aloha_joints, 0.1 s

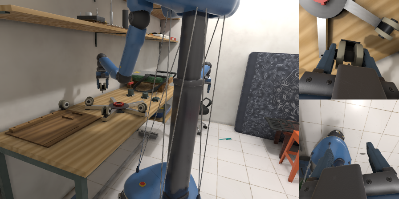R joints 69 -2 115 0 -113 -34, 199 -522 128, 0 0 -100, -57 -82 0, 76. L joints 8 18 95 0 -114 163, 528 277 159, -1 0 -100, 16 99 0, 57. Torso joints 720. Base. Camera -817 720 483, 80 -53 -29, -54 -84 5
[0.135, 0.313, 1.665, -0.004, -1.982, 2.844, 0.61, 1.201, -0.038, 2.011, 0.000, -1.975, -0.600, 0.81, 0.720, 0.000, 0.000, 0.000]

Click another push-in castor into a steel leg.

[0.138, 0.311, 1.669, -0.002, -1.984, 2.842, 0.51, 1.202, -0.041, 2.017, 0.000, -1.976, -0.601, 0.81, 0.720, 0.031, -0.045, 0.000]
